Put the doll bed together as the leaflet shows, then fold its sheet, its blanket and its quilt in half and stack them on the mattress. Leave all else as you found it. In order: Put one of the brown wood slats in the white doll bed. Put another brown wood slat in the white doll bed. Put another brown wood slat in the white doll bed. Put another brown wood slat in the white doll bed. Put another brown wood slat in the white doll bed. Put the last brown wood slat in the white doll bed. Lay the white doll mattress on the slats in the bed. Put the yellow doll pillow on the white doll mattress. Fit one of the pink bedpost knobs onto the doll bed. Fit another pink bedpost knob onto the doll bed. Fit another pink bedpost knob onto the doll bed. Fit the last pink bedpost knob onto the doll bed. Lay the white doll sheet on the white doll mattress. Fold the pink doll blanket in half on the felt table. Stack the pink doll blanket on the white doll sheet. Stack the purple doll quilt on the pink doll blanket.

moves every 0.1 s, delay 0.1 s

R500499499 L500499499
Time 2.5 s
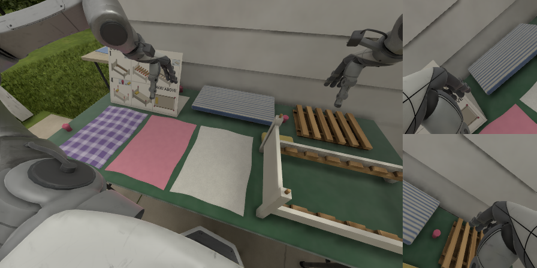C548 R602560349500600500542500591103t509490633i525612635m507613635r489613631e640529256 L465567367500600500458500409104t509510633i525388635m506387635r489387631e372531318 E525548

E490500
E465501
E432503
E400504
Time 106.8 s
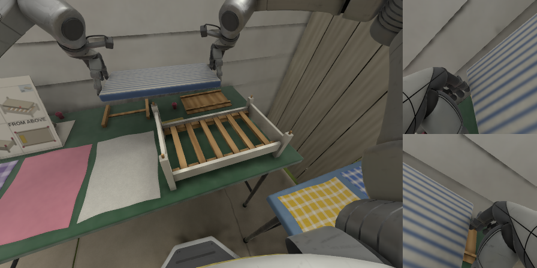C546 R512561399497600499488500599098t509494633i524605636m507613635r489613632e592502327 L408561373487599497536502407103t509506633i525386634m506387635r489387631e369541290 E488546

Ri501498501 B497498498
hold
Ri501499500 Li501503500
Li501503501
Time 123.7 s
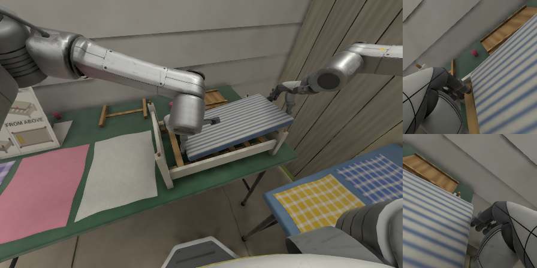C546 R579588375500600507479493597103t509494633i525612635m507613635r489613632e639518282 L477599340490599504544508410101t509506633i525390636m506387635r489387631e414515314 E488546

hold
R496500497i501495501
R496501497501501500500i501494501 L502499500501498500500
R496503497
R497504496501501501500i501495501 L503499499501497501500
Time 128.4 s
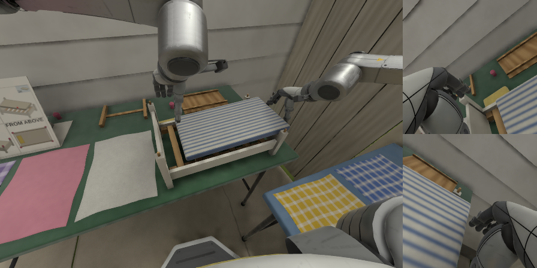C546 R580593374497599511480488597103t509490633i525612635m507613635r489613632e640519281 L476562342488599507545512412104t509510633i525390636m506387635r489387631e411495303 E488546

hold
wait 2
R498498498 L498500498
hold
hold
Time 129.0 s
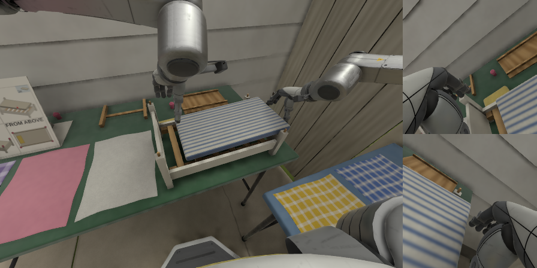C546 R579593374497599511480488597103t509490633i525612635m507613635r489613632e640519281 L476562342488599507545512412104t509510633i525390636m506387635r489387631e410495303 E488546

hold
R498499499
R496499498
R494499497
R492499496
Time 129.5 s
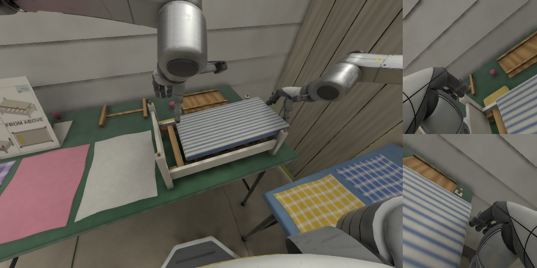C546 R579593374497599511480488597103t509490633i525612635m507613635r489613632e640519281 L476562342488599507545512412104t509510633i525390636m506387635r489387631e410495303 E488546

R491499496
R491499496
R491498496
R491498496
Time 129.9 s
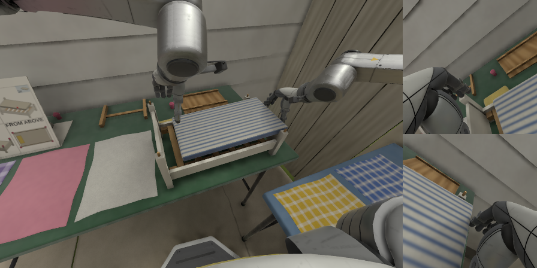C546 R575593372497599511480488597103t509489633i525612635m507613635r489613632e639518282 L476562342488599507545512412104t509510633i525390636m506387635r489387631e410495303 E488546

R491499496
R491499496
R491499496
R491499496
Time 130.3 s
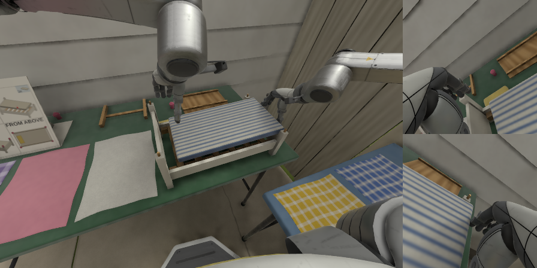C546 R572593371497599511480488597103t509489633i525612635m507613635r489613632e638518284 L476562342488599507545512412104t509510633i525390636m506387635r489387631e410495303 E488546

R491499496
R492498496
R492498496
R493499496
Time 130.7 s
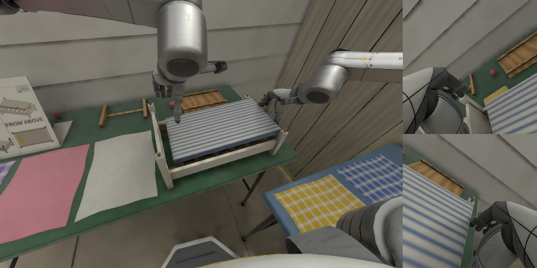C546 R568593370497599511480488597103t509489633i525612635m507613635r489613632e638518285 L476562342488599507545512412104t509510633i525390636m506387635r489387631e410495303 E488546

R494499497
R495499498e496496506
R495499498
R495498498
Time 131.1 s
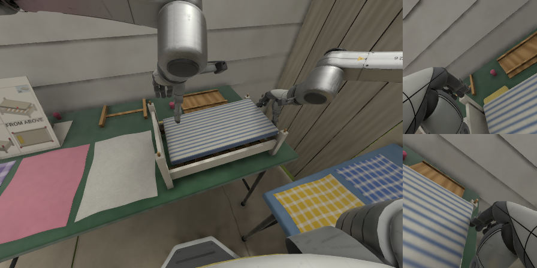C546 R566593369497599511480488597103t509489633i525612635m507613635r489613632e637517287 L476563342488599507545512412104t509510633i525390636m506387635r489387631e410495303 E488546

R496499497
R497499497
R497499498
hold
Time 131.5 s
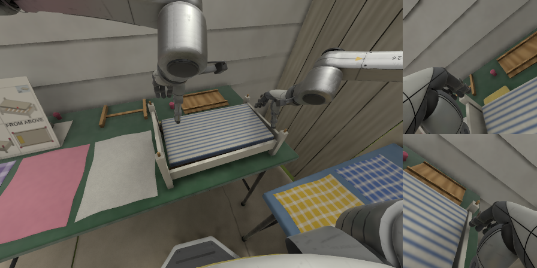C546 R565593369497599511480488597103t509489633i525612635m507613635r489613632e636517288 L476563342488599507545512412104t509510633i525390636m506387635r489387631e411495303 E488546

hold
hold
R499495498 L498505504499501499500
R499491498 L498512511496503497500
R499487499 L497519518494504495500
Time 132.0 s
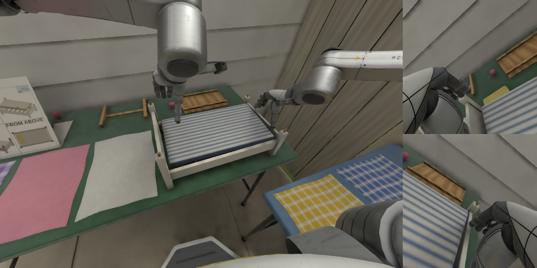C546 R564592369497599511480488597103t509489633i525612635m507613635r489613632e636517288 L476564343488599507545511411104t509510633i525390636m506387635r489387631e410496304 E488546

R499484500 L497523522493505494500
R499482499 L497525524493506493500
R499482499 L497525524493506493500
R498483500 L497525522493506493500
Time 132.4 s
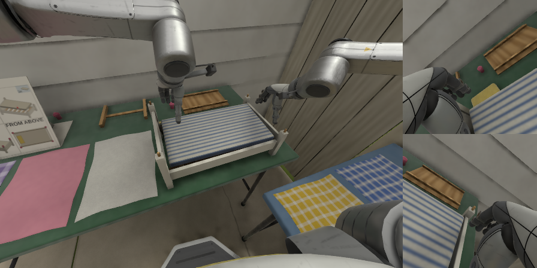C546 R564586369497599511480488597103t509490633i525612635m507613635r489613632e637516286 L475574352496600496538498408104t509510633i525390636m506387635r489387631e405506307 E488546

R496485501499500500500 L497524520494505494500
R492488503499499500500 L497521515496503495500
R489490505499498499500 L498519508498502497500
R487492506499498499500 L499517503
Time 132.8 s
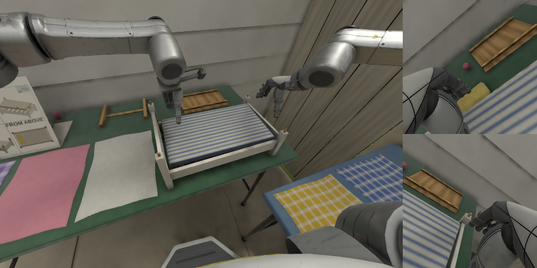C546 R563580370497599510479489597103t509490633i525612635m507613635r489613632e637515286 L475584361503599486531486406104t509510633i525390636m506387635r489387631e401516310 E488546

R486493507499498500500 L500515500
R486492507498499500500 L500514498
R486492507498499499500 L500514498
R485492507499498499500 L499512498
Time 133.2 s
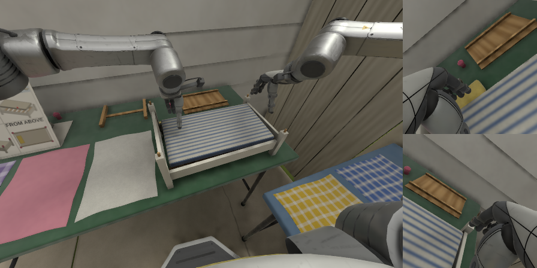C546 R558578372497600508477491597103t509490633i525612635m507613635r489613632e633513292 L475591362504599486530485406104t509510633i525390636m506387635r489387631e401521311 E488546

R485493507499498500500 L499509498
R486493506499498500500 L500505496
R486493506499498499500 L501502495
R486493506499498499500 L501500494
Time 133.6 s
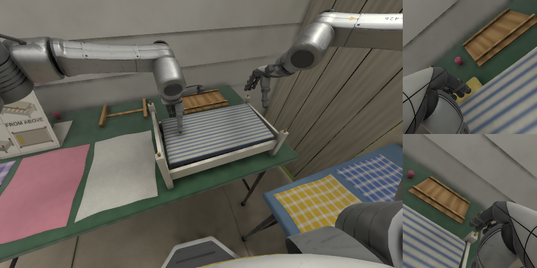C546 R551574376498600505474494596103t509490633i525612635m507613635r489613632e629512299 L475596361504599486530485406104t509510633i525390636m506387635r489387631e401523312 E488546

R485493507499498500500e487494514 L501499494
R486492507499498500500 L501499495
R486492507 L501499494i500498499
R486493507499499499500 L501499494
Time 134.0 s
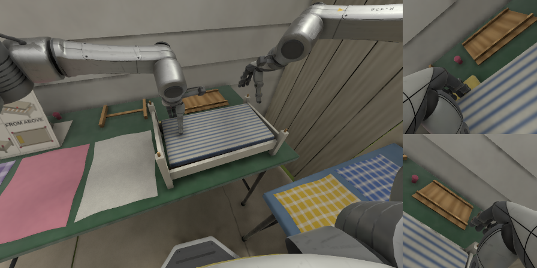C546 R545571380499600503471497596103t509490633i525612635m507613635r489613632e624510304 L476596359504599486530485406104t509510633i525389635m506387635r489387631e401523312 E488546

R486493507498498499500 L501499495
R485493506 L501499495
R486493505499498500500 L501499494i500495499
R490494504 L500499495i501495498
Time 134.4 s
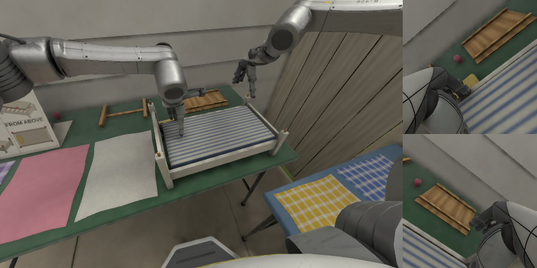C546 R540569383500600501469499595103t509490633i525612635m507613635r489613632e619508310 L476596357504599486530485406104t509510633i524391636m506387635r489387631e402522312 E488546

R493496502 L500499497i501496499
Li500499500
Li500501501
R499499499
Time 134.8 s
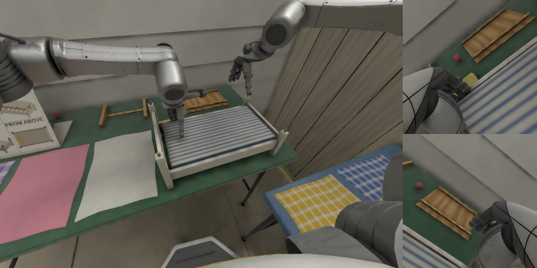C546 R536567385500600500468500595103t509490633i525612635m507613635r489613632e617508312 L477596356504599486530485406104t509510633i525386634m506387635r489387631e402522311 E488546

hold
hold
L499496499
L499492499
L499488500
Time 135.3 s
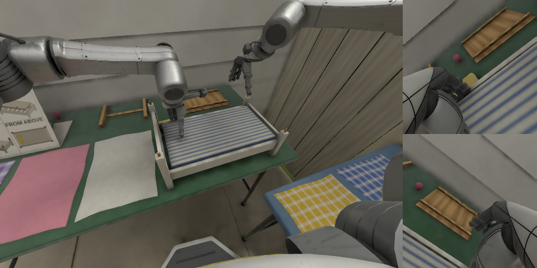C546 R536567385500600500468500595103t509490633i525612635m507613635r489613632e616508312 L477596356504599486530485406104t509510633i525387635m506387635r489387631e402522311 E488546

L499484501500499500500
L500479501500497500500
L502475502500494500500
L504470504500490500500
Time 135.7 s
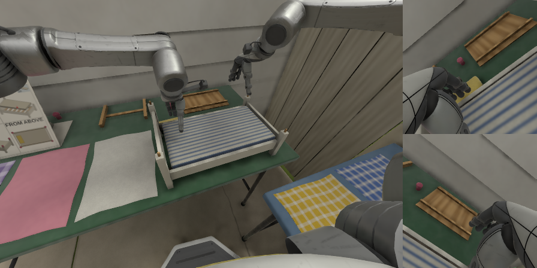C546 R536567385500600500468500595103t509490633i525612635m507613635r489613632e616508312 L477590357505599486531485406104t509510633i525387635m506387635r489387631e402518310 E488546

L505467505499487500500
L504472504499485501500
L503480504500484502500
L501487503500484502500
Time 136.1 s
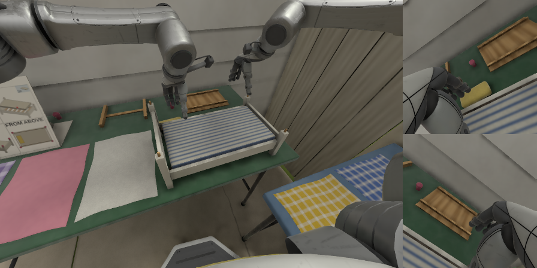C546 R536567385500600500468500595103t509490633i525612635m507613635r489613632e616508312 L479577359507599486546484413104t509510633i525387635m506387635r489387631e408512311 E488546

L500493502499484502500
L500496502499484503500
L500497502499484503500
L500496502499483503500
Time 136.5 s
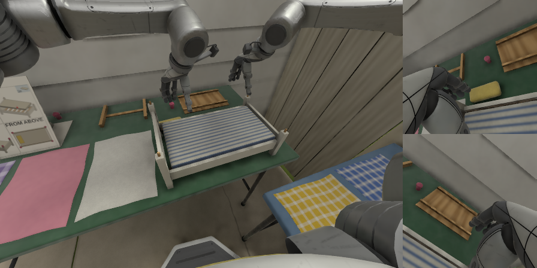C546 R536567385500600500468500595103t509490633i525612635m507613635r489613632e616508312 L480573361507599487569486429104t509510633i525387635m506387635r489387631e416509312 E488546

L500497501499484503500e519493501
L499497501499484503500e521488499
L499496501500484502500e522489499
L500497502500484502500e522491499
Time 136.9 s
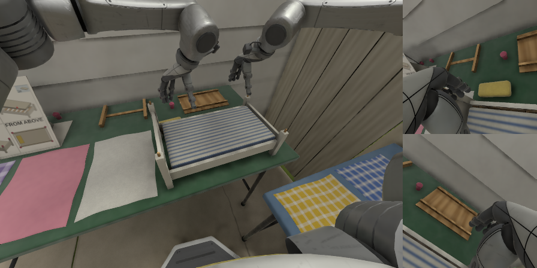C546 R536567385500600500468500595103t509490633i525612635m507613635r489613632e616508312 L480572362506599487585488449104t509510633i525387635m506387635r489387631e424506313 E488546

L499497502499484503500e523493500
L499496502499484503500e524495500
L499496502499484503500e523497500
L500497501499484502500e523498500
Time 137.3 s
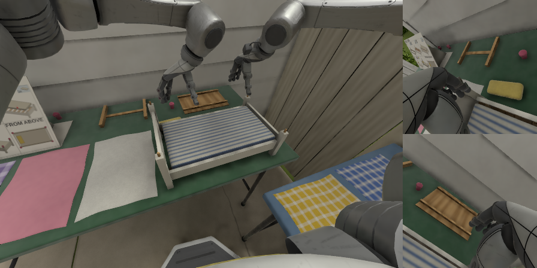C546 R536567385500600500468500595103t509490633i525612635m507613635r489613632e616508312 L479571363506599487596491472104t509510633i525387635m506387635r489387631e433502312 E488546

L500497501499484502500e522499500
L499497501499484502500e522502501
L499496502499484503500e522504501
L499496502499484503500e522506502
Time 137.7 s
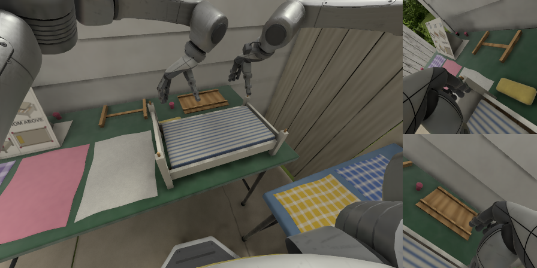C546 R536567385500600500468500595103t509490633i525612635m507613635r489613632e616508312 L480570364506599487600494494104t509510633i525387635m506387635r489387631e442500311 E488546

L499497502499484502500e520507502
L499497501499485502500
L500497500500487502500e515511503
L499498500500490502500
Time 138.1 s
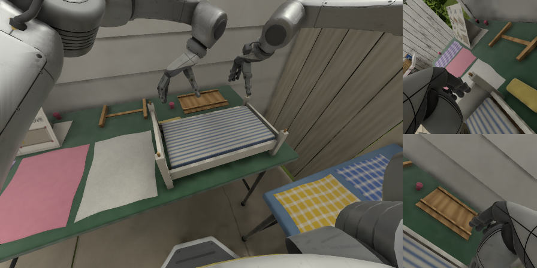C546 R536567385500600500468500595103t509490633i525612635m507613635r489613632e616508312 L480568366505599486598498522104t509510633i525387635m506387635r489387631e450502312 E488546

L499498500500494501500
L499499499500497500500
hold
hold
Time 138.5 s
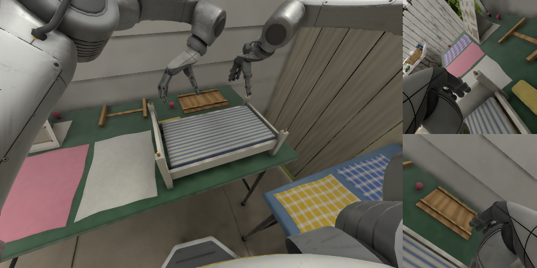C546 R536567385500600500468500595103t509490633i525612635m507613635r489613632e616508312 L480567367505599487595500532104t509510633i525387635m506387635r489387631e452504312 E488546

B501500500
B507501502
B518503505
B529505509
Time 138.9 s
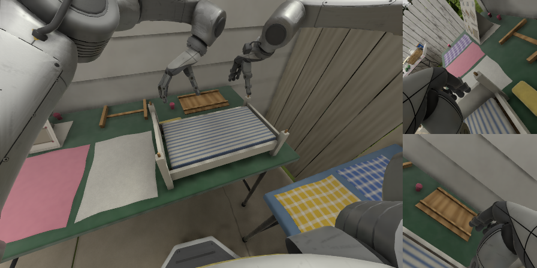C546 R536567385499600500468499595103t509490633i525612635m507613635r489613632e616508312 L480567367505599487595500532104t509510633i525387635m506387635r489387631e452505313 E488546

B537507511
B540507512
B538507511
B530505509
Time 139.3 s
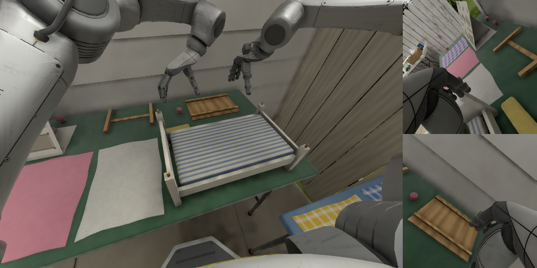C546 R536568385500600500468500595103t509490633i525612635m507613635r489613632e617508309 L480568367505599486595500532104t509510633i525387635m506387635r489387631e454505310 E488546

B519503506
hold
hold
hold
